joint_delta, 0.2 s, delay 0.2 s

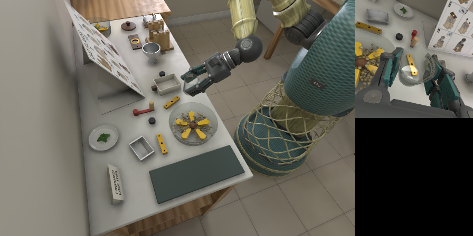R joints 147 42 37 128 63 73 102, 720 -288 964, 68 -40 -61, -40 -91 14, 52. Torso joints 449. Base. Camera 1090 70 1483, -38 -43 -82, -78 63 3

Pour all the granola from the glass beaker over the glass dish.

R478541483542465527635494 B500500500
